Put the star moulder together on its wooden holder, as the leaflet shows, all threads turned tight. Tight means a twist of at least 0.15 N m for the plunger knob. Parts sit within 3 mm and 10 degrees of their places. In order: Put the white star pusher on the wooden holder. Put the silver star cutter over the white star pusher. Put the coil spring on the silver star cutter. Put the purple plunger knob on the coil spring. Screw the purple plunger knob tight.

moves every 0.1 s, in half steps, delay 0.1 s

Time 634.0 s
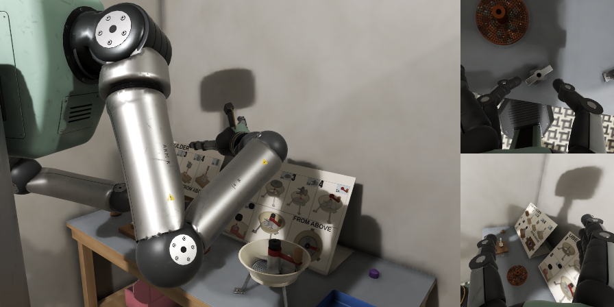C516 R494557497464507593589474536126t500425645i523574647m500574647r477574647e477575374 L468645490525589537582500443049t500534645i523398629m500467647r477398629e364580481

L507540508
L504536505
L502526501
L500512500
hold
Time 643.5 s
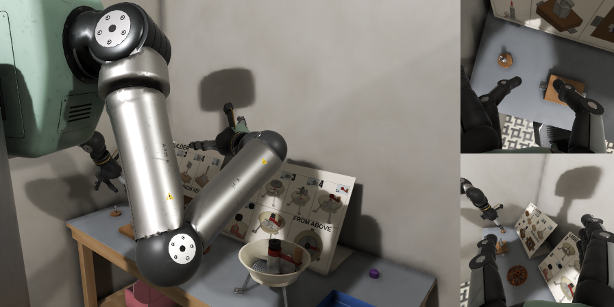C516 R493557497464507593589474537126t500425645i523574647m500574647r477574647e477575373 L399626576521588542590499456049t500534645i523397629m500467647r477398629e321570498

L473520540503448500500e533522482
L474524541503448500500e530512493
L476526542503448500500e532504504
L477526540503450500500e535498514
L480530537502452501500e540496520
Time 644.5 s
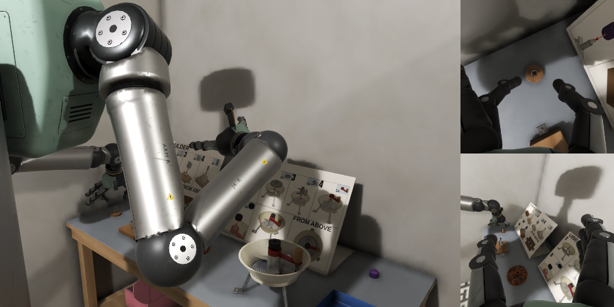C516 R494557497464507593589474537126t500425645i523574647m500574647r477574647e477575373 L388640594484588545594500534049t500534645i523397629m500467647r477398629e341574498

hold
hold
L490516503t500498500m500502500
L485534506501502498500t500495500m500505500e514504495
L486544509m500505500e525506494
L491546508t500495500m500505500e533502500
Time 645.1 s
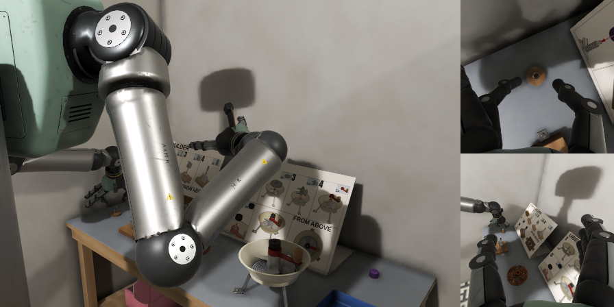C516 R494557497464507593589474537126t500425645i523574647m500574647r477574647e477575373 L386644595484588546594500534046t500533645i523397629m500469647r477398629e343574498

L494540508t500497500i500501501m500504499r500501501e528496506
L498528506t500494499i500503503m500510498r500504503e518494509
L498512503t500499500i500500499m500501500r500499500
L498502499i500499499m500498501
Li500498498
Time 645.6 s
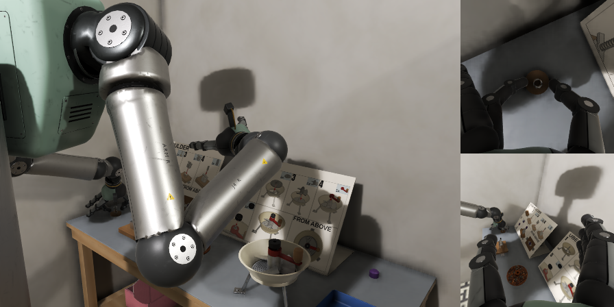C516 R494557497464507593589474537126t500425645i523574647m500574647r477574647e477575373 L385653597484587546594500534031t500527645i523399631m500478646r477400631e348573499

Li500496497
Lt500499500i500498498m500502500
Lt500495500m500505500
Lm500505500
Lt500495500m500505500
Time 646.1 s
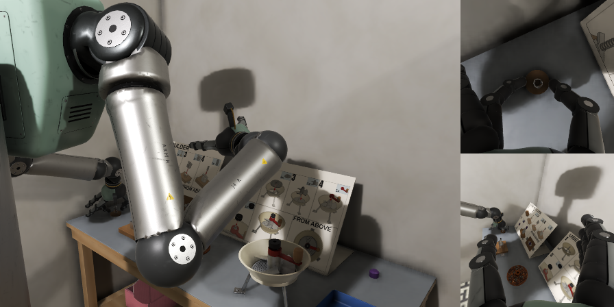C516 R494557497464507593589474537126t500425645i523574647m500574647r477574647e477575373 L385653597484587546594500534032t500526645i523398630m500476647r477397629e348574498

Lt500495500m500505500
Lt500495500m500505500
Lt500496500m500505500
Lt500496500m500505500
Lt500496500m500505500
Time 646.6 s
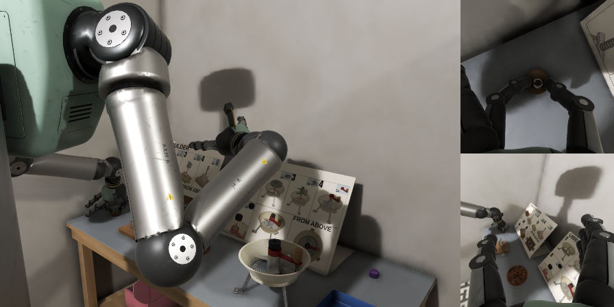C516 R494557497464507593589474537126t500425645i523574647m500574647r477574647e477575373 L385653597484587546594500534018t500519645i523398629m500484647r477397629e348574498

Lt500496500m500505500
Lt500496500m500506500
Lt500498499i500501501m500504498r500501501
Lt500497499i500505504m500506497r500505505
Lt500495498i500506505m500508496r500506505
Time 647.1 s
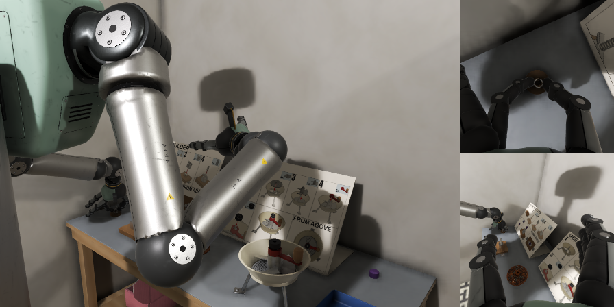C516 R494557497464507593589474537126t500425645i523574647m500574647r477574647e477575373 L385653597484587546594500534010t500516645i523398630m500488647r477398629e348574498

Li500506505m500507498r500506505
Li500506505r500505504
Li500506504r500505504
L498496499
L498482499
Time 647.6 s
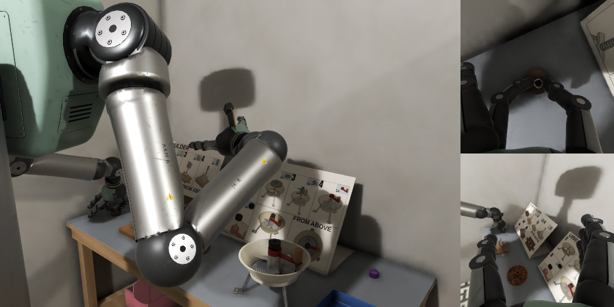C516 R494557497464507593589474537126t500425645i523574647m500574647r477574647e477575373 L385653597484587546594500534010t500516645i523408638m500489647r477406637e348574498

L500464497i500502501
L506450489500508500500
L515442476502518501500
L528440459502528501500
L539440442500534500500
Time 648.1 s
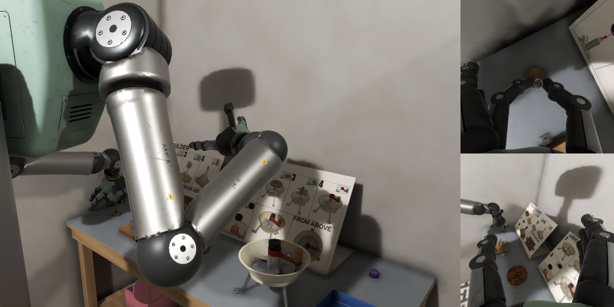C516 R494557497464507593589474537126t500425645i523574647m500574647r477574647e477575373 L387643595487587547596500528010t500516645i523410639m500489647r477408638e343575495

L545446434500538500500
L547454430502538501500
L547460428500538500500e479514462
L547466428500538500500
L547472430501538498500
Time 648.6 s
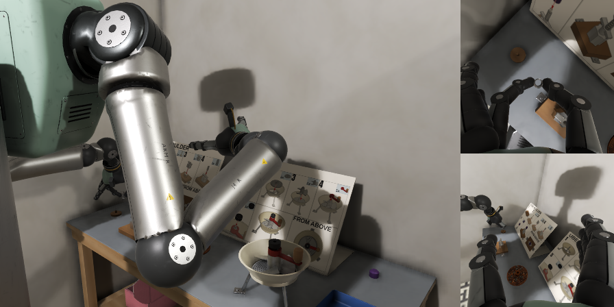C516 R494557497464507593589474537126t500425645i523574647m500574647r477574647e477575373 L400630577503587549600500494009t500516645i523410639m500489647r477408638e335580484

L547480430501538498500
L542488434500538500500
L536498442500536500500
L526512459500526500500
L514520478498516499500
